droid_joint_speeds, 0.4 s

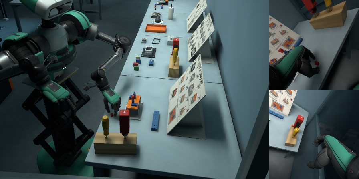R joints 137 101 -110 127 -99 80 -153, 399 -376 275, 0 0 -100, 100 1 0, 65, tips 15 6 124, 23 87 126, 6 87 125, -10 40 66, -21 39 59. L joints 70 27 -94 116 27 -78 81, 404 -38 24, 0 0 -100, -97 24 0, 19, tips 15 -23 124, 15 -70 126, 6 -44 74, -10 -40 66, -21 -39 60. Torso joints 297. Base. Camera 975 -943 883, -36 75 -55, 90 43 0

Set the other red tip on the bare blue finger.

[0.00, -0.01, 0.00, -0.01, 0.00, 0.00, 0.00, 0.32, 0.000, 0.000, 0.000, 0.000, 0.000, 0.000, 0.000, 0.000, 0.000, 0.000, 0.000, 0.000, 0.000, 0.000, 0.000, -0.02, -0.01, -0.04, -0.05, -0.04, 0.05, 0.02, 0.80, 0.000, 0.000, 0.000, 0.000, 0.000, 0.000, 0.000, 0.000, 0.000, 0.000, 0.000, 0.000, 0.000, 0.000, 0.000, -0.001, 0.000, 0.000, 0.000]
